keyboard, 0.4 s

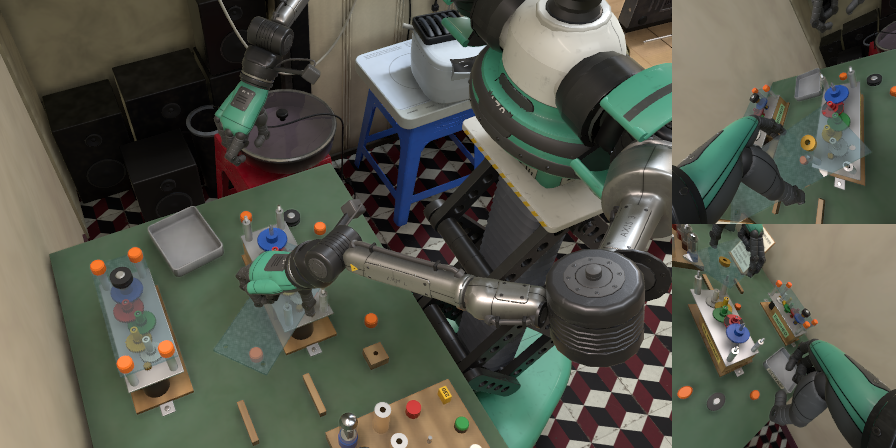R -163 894 901, 0 100 -1, -56 -1 -83, 19, tips 16 23 106, 17 71 107, 7 44 74, -10 41 66, -21 39 59. L -90 903 590, 1 100 0, 90 -1 -44, 87, tips 14 4 124, 24 -98 126, 6 -98 126, -10 -43 56, -22 -41 51. Base. Camera 1085, 0 77 63, 100 0 0

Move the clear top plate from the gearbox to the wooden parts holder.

R> w1 e4 thumb 0 -1 0 L> d5 f12 s58 i1 e17 x15 thumb 1 0 0
